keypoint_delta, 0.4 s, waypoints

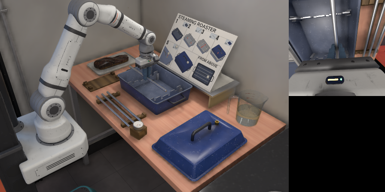R -1 793 1304, -1 100 -1, -80 -1 -60, 11. Base. Camera 1781, -1 57 82, 100 2 0

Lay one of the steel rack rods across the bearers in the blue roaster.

R576510562492500495510500508 B499500500
